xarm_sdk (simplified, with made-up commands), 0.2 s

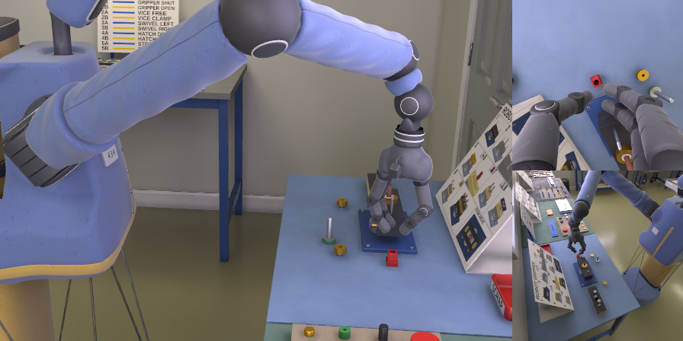R 786 -188 90, -5 0 -100, -86 52 4, 16, tips 0 -20 176, 15 19 178, -15 19 178. Base. Camera 500 -1492 680, -1 94 -34, 100 1 1
arm.set_servo_cartesian([786.0, -188.4, 90.4, 177.7, -1.3, -121.1])
arm.set_gripper_position(89)
arm.move_thumb(0.0, -19.8, 176.1)
arm.move_index(15.2, 18.5, 177.9)
arm.move_middle(-15.2, 18.7, 177.7)
base.move(0.0, 0.0, 0.0)

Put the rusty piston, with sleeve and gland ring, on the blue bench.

arm.set_servo_cartesian([787.1, -163.6, 132.7, 177.2, -2.1, -116.6])
arm.set_gripper_position(90)
arm.move_thumb(0.0, -19.3, 176.0)
arm.move_index(15.2, 18.0, 177.7)
arm.move_middle(-15.2, 18.5, 177.7)
base.move(0.1, -0.1, 0.0)
